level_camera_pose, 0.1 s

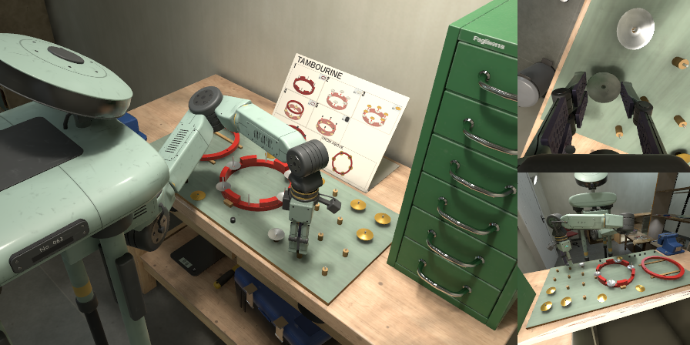R 113 857 833, 0 100 0, 24 0 97, 43. Base. Camera 929, 1 62 79, 100 -1 0
R528714458500600500524500597043 B500500500

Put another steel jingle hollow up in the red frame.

R525709464500600500525500597040
